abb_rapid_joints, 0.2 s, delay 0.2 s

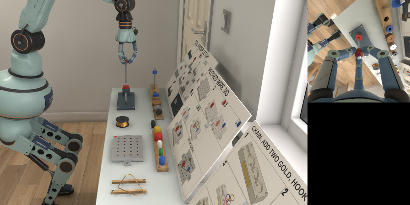R joints 18 12 97 4 60 40, 439 -140 943, 0 0 -100, 50 -87 0, 16, tips 0 -15 146, 14 8 146, -14 8 146. Torso joints 156. Base. Camera 482 -1576 1357, 6 91 -40, 100 -5 2
MoveAbsJ [18.0,11.8,97.4,3.9,60.1,40.3], vmax, fine, tool0;
g_MoveTo 15.8;
Set_thumb [0.0,-15.2,146.0];
Set_index [14.4,7.9,146.4];
Set_middle [-13.8,8.3,146.2];
Set_torso [156.3];
Set_base [0.0,0.0,0.0];

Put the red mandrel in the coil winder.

MoveAbsJ [18.0,12.0,97.8,3.7,59.7,40.4], vmax, fine, tool0;
g_MoveTo 1.1;
Set_thumb [0.0,-0.4,138.3];
Set_index [-4.9,-2.9,134.5];
Set_middle [5.7,-2.8,133.5];
Set_base [0.1,0.1,0.0];
